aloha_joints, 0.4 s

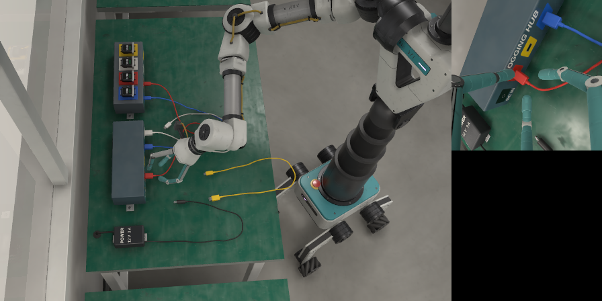R joints 59 38 -84 95 26 -80 -85, 702 -240 58, 51 -29 -81, -71 40 -59, 41, tips 0 -27 200, 23 13 200, -23 14 200. Torso joints 422. Base. Camera 941 398 1544, -28 -35 -89, -85 52 6
[1.022, 0.662, -1.472, 1.666, 0.462, -1.397, -1.476, 0.23, 0.000, -0.027, 0.200, 0.023, 0.013, 0.200, -0.023, 0.014, 0.200, 0.422, 0.000, 0.000, 0.000]

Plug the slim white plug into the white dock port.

[1.100, 0.731, -1.334, 1.644, 0.925, -1.463, -1.692, 0.26, 0.000, -0.029, 0.200, 0.025, 0.014, 0.200, -0.025, 0.015, 0.200, 0.422, 0.000, 0.000, 0.000]
